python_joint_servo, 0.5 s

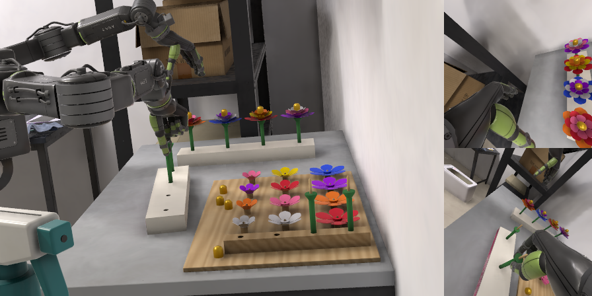R joints 82 89 -83 131 88 -50 1, 376 -271 120, 3 2 -100, 75 66 4, 0, tips 15 36 124, 16 56 126, 7 44 66, -10 41 59, -22 41 54. L joints 98 12 -81 64 -116 80 -128, 646 37 235, 0 0 -100, -100 0 0, 96, tips 15 12 123, 21 -106 124, 4 -106 125, -13 -107 122, -28 -104 102. Torso joints 378. Base. Camera -398 -1589 482, 56 79 -24, 80 -59 -10
right.servo_j([1.440, 1.546, -1.453, 2.282, 1.539, -0.877, 0.023])
right.gripper.move(0.000)
right.move_thumb(0.015, 0.036, 0.124)
right.move_index(0.016, 0.056, 0.126)
right.move_middle(0.007, 0.044, 0.066)
right.move_ring(-0.010, 0.041, 0.059)
right.move_little(-0.022, 0.041, 0.054)
left.servo_j([1.715, 0.214, -1.413, 1.114, -2.032, 1.396, -2.240])
left.gripper.move(0.096)
left.move_thumb(0.015, 0.012, 0.123)
left.move_index(0.021, -0.106, 0.124)
left.move_middle(0.004, -0.106, 0.125)
left.move_ring(-0.013, -0.107, 0.122)
left.move_little(-0.028, -0.104, 0.102)
torso.move(0.378)
base.move(0.000, 0.000, 0.000)

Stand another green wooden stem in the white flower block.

right.servo_j([1.412, 1.547, -1.473, 2.283, 1.506, -0.841, 0.026])
right.move_thumb(0.016, 0.042, 0.123)
right.move_index(0.017, 0.050, 0.123)
right.move_middle(0.007, 0.044, 0.067)
right.move_little(-0.021, 0.040, 0.054)
